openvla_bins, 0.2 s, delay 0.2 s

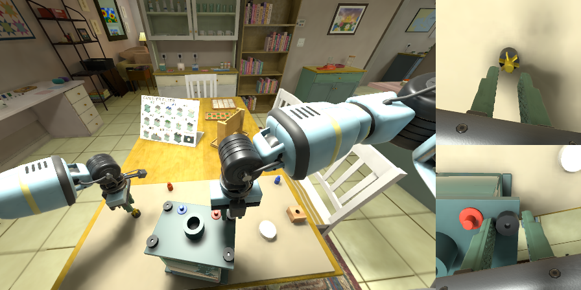R 38 188 394, 0 78 62, 100 -6 8, 32. L -338 232 560, 0 78 62, 34 59 -73, 24. Base. Camera 618, 0 -78 -62

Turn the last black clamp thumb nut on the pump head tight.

128 128 128 128 138 136 64 128 128 128 128 128 128 55 128 128 128
